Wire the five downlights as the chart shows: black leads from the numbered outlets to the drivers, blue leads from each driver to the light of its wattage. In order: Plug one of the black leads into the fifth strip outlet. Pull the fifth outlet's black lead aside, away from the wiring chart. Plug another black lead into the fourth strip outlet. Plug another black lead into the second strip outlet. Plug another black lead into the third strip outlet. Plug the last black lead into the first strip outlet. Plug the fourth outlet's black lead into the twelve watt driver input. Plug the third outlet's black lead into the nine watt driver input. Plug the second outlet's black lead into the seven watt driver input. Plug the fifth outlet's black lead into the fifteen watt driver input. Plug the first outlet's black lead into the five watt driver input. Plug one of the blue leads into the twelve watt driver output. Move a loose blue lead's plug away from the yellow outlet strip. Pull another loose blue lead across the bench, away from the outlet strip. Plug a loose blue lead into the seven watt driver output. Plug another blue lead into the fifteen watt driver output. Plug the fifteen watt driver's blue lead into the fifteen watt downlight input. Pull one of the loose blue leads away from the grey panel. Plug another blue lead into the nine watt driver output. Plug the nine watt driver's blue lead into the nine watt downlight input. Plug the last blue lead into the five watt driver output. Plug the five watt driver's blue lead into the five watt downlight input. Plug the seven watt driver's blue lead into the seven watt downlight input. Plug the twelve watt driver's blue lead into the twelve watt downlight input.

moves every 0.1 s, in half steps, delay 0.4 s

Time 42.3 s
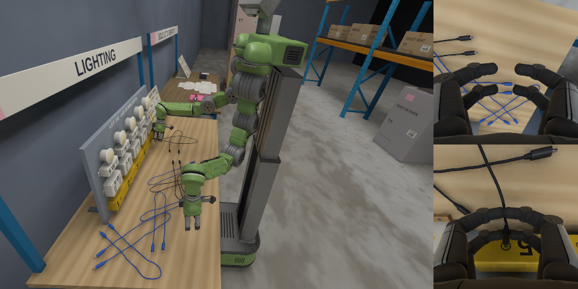C532 R415698560486599500504500400000t519492632i518504632m482511629r482489630e499619555 L491678380500600500517500401022t518519630i518481631m482481631r482519631e532634442

hold
R493496501
hold
hold
hold
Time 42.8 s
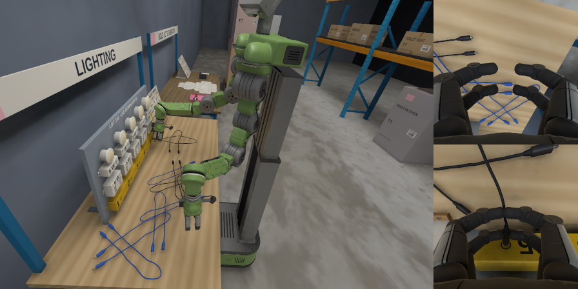C532 R414698560486599500504500400000t519492632i518504632m482511629r482489630e498619555 L491678380500600500517500401022t518519630i518481631m482481631r482519631e532634442

hold
R496494501
hold
R493494501
R493492501
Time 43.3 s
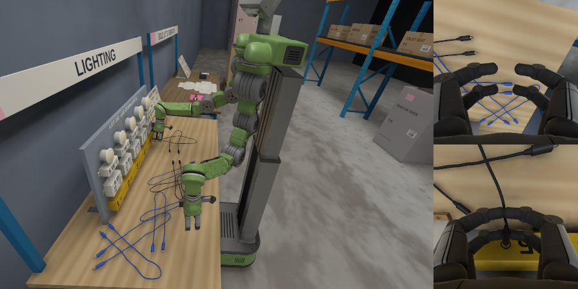C532 R414698560486599500504500400000t519492632i518504632m482511629r482489630e498619555 L491678380500600500517500401022t518519630i518481631m482481631r482519631e532634442

R490490501
R487492501
R484492501
R482490501
R477488502
